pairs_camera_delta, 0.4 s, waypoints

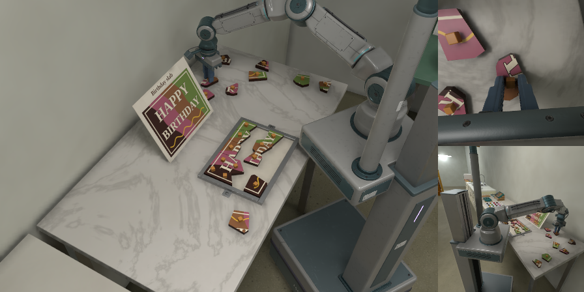R -41 -275 1756, 0 68 73, -63 -57 53, 19. Base. Camera 1124, 0 -68 -73

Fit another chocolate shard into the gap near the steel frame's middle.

position x=+1 y=-1 z=+0 grip=-8
